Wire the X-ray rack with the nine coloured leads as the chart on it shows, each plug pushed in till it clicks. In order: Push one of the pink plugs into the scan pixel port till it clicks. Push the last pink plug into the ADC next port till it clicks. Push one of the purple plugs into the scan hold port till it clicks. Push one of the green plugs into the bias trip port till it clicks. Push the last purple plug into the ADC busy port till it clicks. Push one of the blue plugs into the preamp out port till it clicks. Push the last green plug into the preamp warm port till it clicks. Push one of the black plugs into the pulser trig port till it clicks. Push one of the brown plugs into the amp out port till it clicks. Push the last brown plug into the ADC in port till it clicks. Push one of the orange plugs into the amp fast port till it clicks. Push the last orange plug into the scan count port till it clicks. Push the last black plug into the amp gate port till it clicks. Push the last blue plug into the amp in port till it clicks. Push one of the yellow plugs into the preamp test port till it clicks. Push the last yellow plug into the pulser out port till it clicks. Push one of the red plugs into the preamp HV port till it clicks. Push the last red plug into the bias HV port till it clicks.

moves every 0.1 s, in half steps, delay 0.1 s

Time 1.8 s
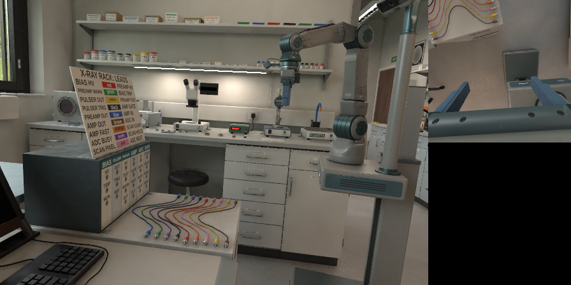C508 R570501541500600500530500595110e648425577

hold
B500500502
B501500508
B503500518
B505500528
B506500537
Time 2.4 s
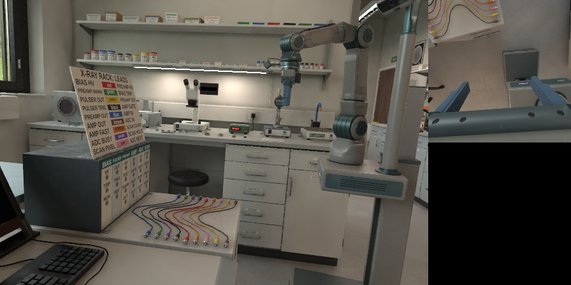C508 R570501538500600500526500596110e647425577

B507500545
R502500499 B509500553
B510501560
B511501567
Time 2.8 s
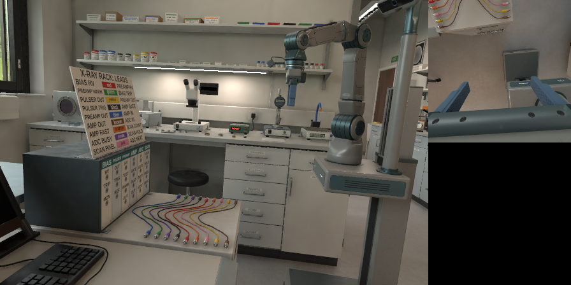C508 R573501527500600500515500599110e644425575

B512501573
R502500499 B513501577
B513501582
B514501585
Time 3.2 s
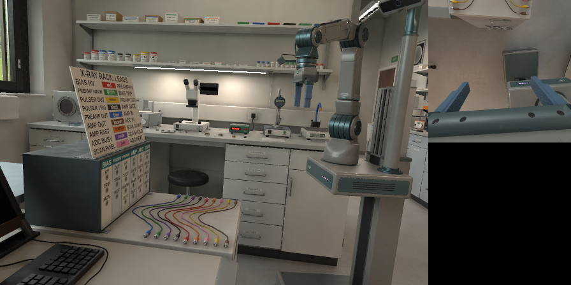C508 R579501510500600500495500600110e640425571

B514501589
B515501590
B515501591
B515501590
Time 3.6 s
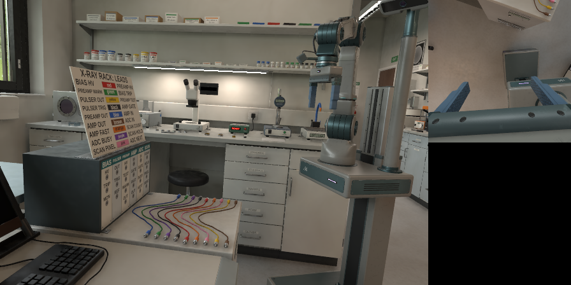C508 R594501489500600500468500595110e636425565

B515501590
B514501588
B514501584
B513501579
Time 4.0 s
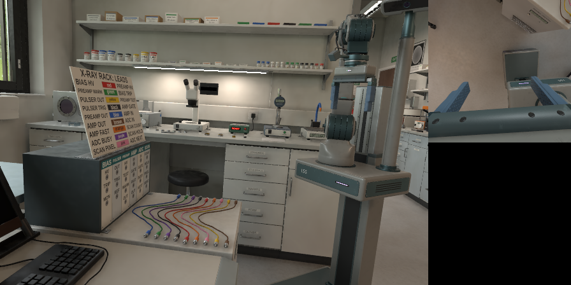C508 R611501475500600500446500584110e634425559

B512501574
B511501569
B510501562
B509501555
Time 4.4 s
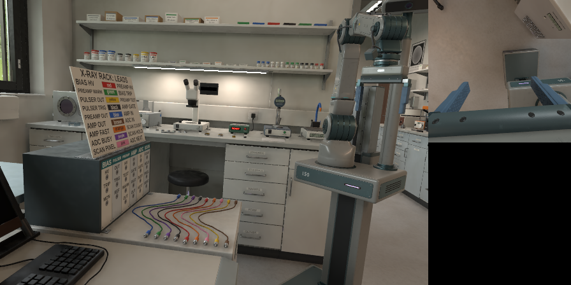C508 R626501468500600500432500573110e633425553

B508501547
B507501539
B505501530
R497500499 B503501520
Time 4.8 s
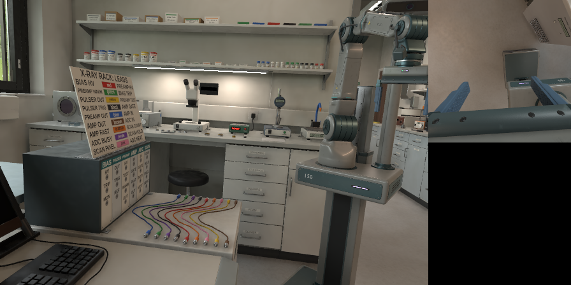C508 R637501464500600500423500564110e633425550

B502501511
B502501502
B503500490
B506500476
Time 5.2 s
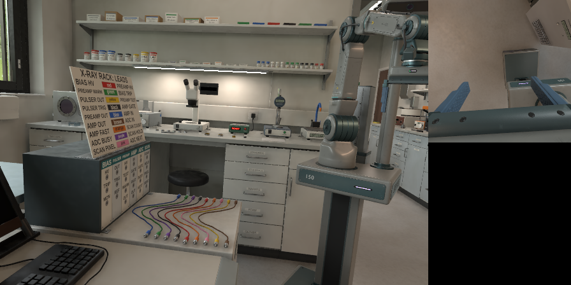C508 R638501463500600500422500562110e633425549

R497500499 B510500461
B514500449
R496500501 B517500437
B520499428
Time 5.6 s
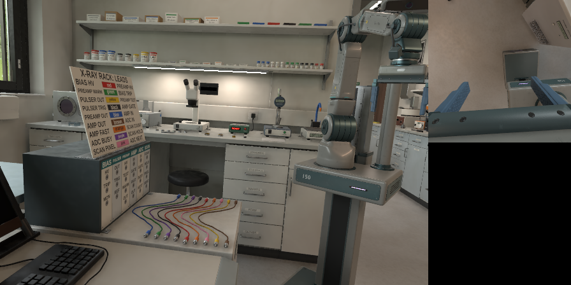C508 R622501460500600500430500571110e627425547

B522499420
R497500499 B523499415
B523498412
B524498411
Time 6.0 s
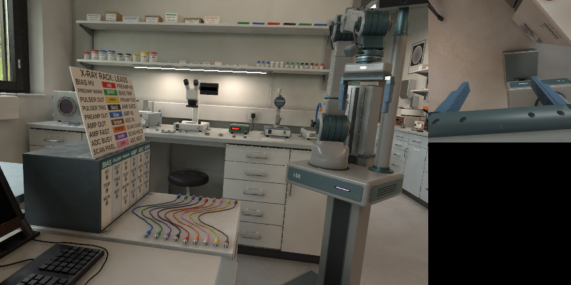C508 R597501460500600500444500583110e617425544

B524498413
B522498419
B520498426
B517499436
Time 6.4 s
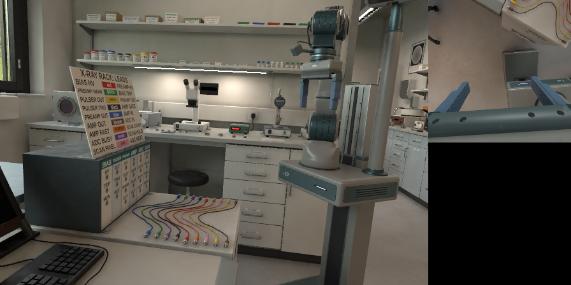C508 R568501466500600500465500594110e607425543

B515499447
R502500499 B511499459
B508499473
B504500488
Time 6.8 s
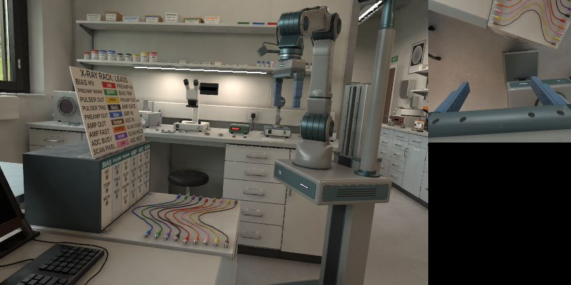C508 R550501474500600500479500598110e601425544

R503498498
hold
hold
hold
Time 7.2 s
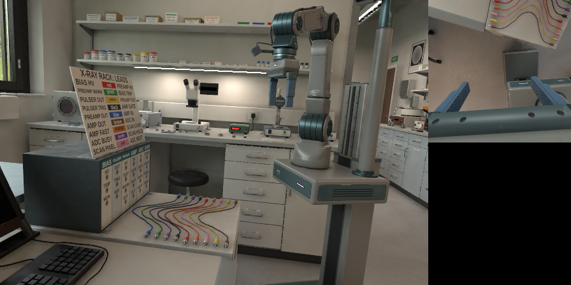C508 R550501474500600500479500598110e601425544

hold
hold
R500504500
R500512500e500512500
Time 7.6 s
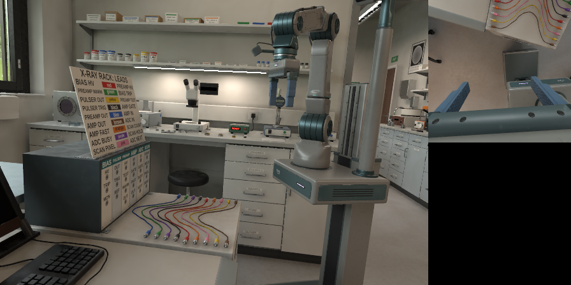C508 R550501474500600500479500598110e601425544

R500522500e500524500
R500534500e501538502
R500542500e500544500
R498552501e500548500
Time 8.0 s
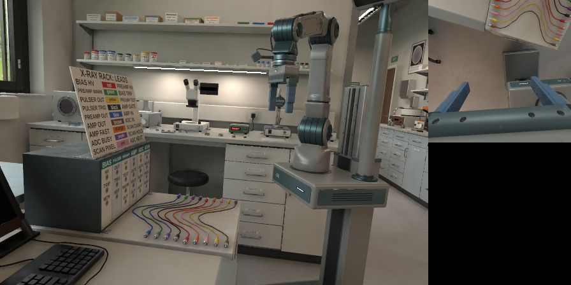C508 R550508474500600500479500598110e600431544

R498558501e499546498
R500554500e499544498
R501546502e500544500
R501542502e501544502
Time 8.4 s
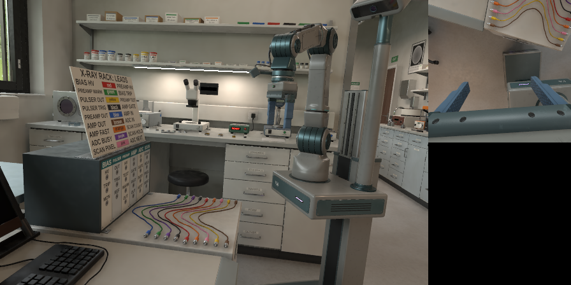C508 R550518474500600500479500598110e600440544

R500542500e501544502
R500544500e500544500
R500542500e500544500
R500544500e500544500
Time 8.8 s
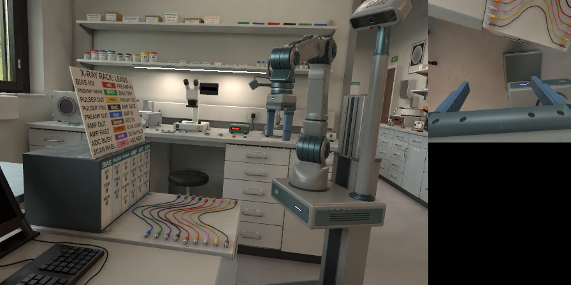C508 R550528474500600500479500598110e600449544

R500542500e500544500
R500544500e500544500
R500542500e500544500
R500544500e500544500
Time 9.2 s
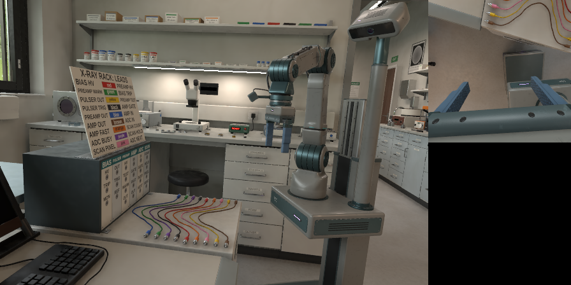C508 R550537474500600500479500598110e600458544

R500544500e500544500
R500544500e500544500
R500542500e500544500
R500542500e500544500
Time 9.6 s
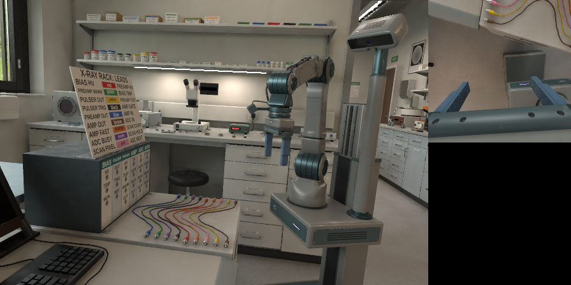C508 R550545474500600500479500598110e600467544

R500542500e500544500
R500542500e500544500
R500544500e500544500
R501540502e501544502
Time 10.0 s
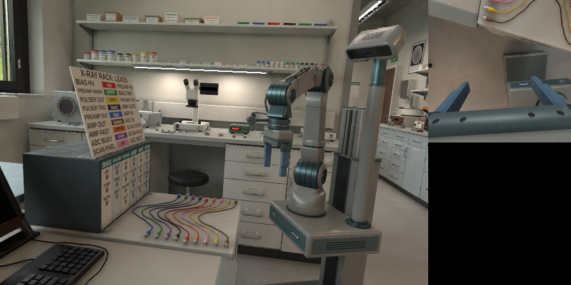C508 R550553474500600500479500598110e600476544

R501532502e502544503
R500520500e501534502
R500512500
hold
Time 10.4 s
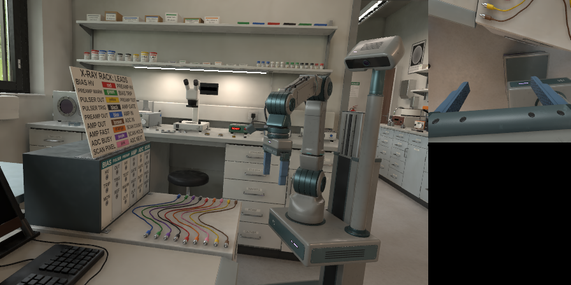C508 R550558474500600500479500598110e601482544

R500502500
hold
hold
hold
R487506525499516506460
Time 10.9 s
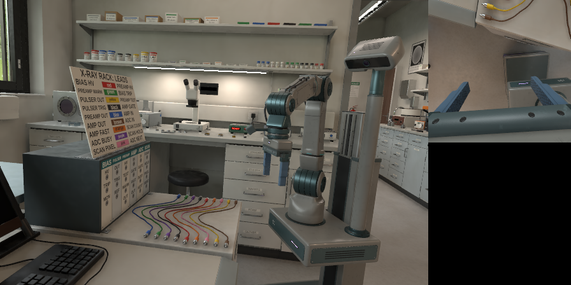C508 R550558474500600500480500598110e601482544

R476514551498534511460
R465518578499550517460
R458522587501558521460
R456524593503562522461
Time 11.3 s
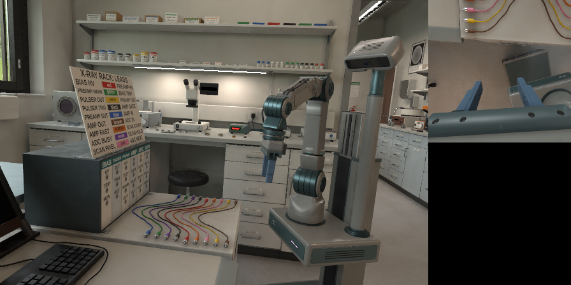C508 R544562487490600501509500600033e606482551

R455524596504564521500
R455526596507564522500
R454528594510564520500
R456530593513564520500
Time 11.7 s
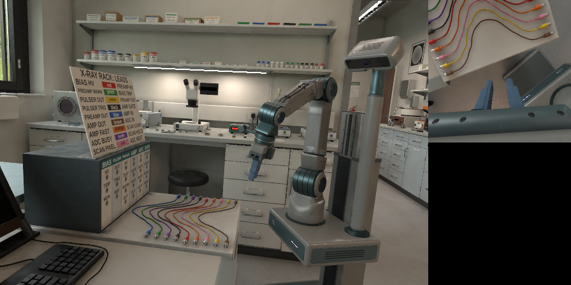C508 R535567506479597513551500586023e610482555

R456534593515564519500
R455538592515564516500
R455540592518564512500
R455542589519564511500
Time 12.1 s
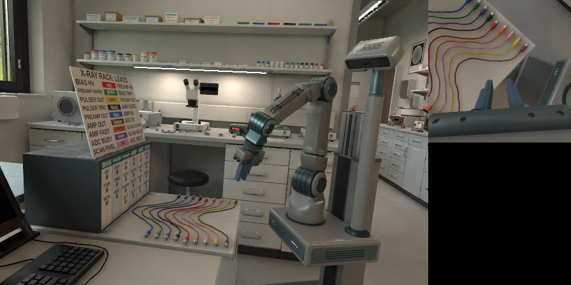C508 R525575527480591535586499550023e605482550

R457544588521564510500
R457546588523564509500
R458550587522564505500
R464556576521562503500
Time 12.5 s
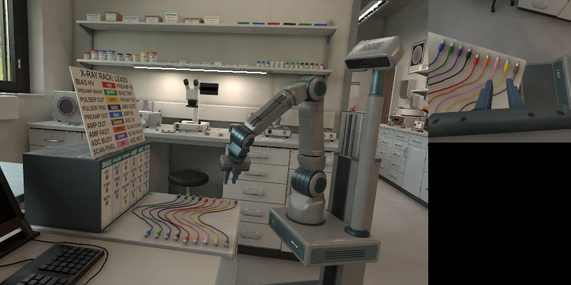C508 R517585545497584554600499508023e588483541

R471562562518556502500
R483562540513536501500
R494554520
R500532507
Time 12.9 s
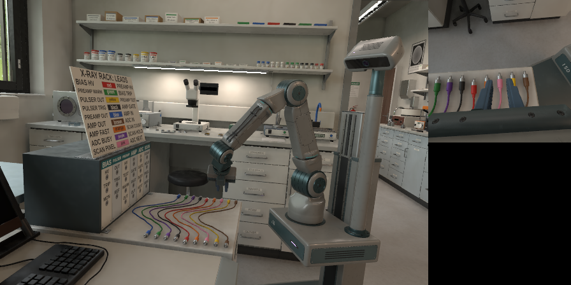C508 R514596552509580560599500486023e572489534

hold
R500500500500500500500
hold
hold
R500510507
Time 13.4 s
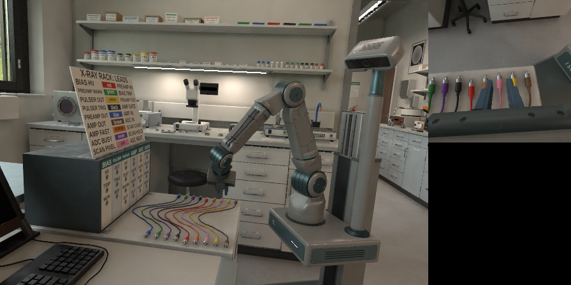C508 R514597552509579560599500486023e571489533

R500520514498500501500
R502526518
R503524515
R501526509
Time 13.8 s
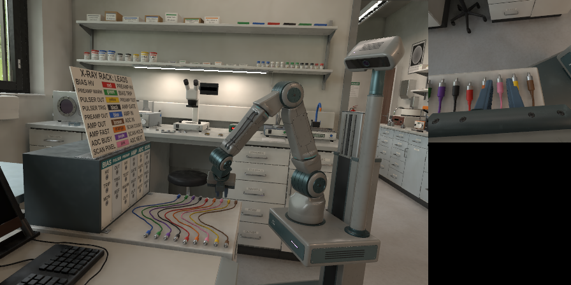C508 R515601555508580560599500486023e569490533

R499526506
R499518503
R500510500
hold
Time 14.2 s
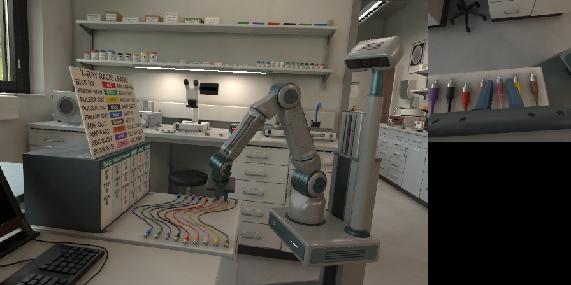C508 R515605556508580560599500486023e566491532

hold
hold
R500500500500500500477
hold
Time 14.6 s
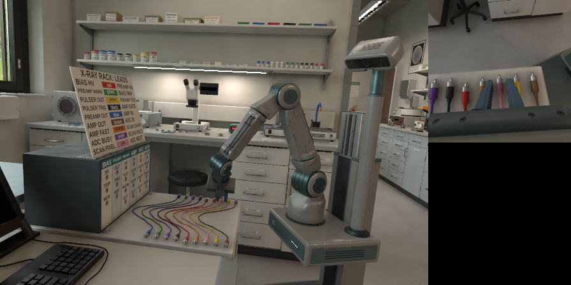C508 R515605556508580560599500486012e566491532

hold
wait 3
R498478497500494500500
R493454493500486500500
R470438491500468500500
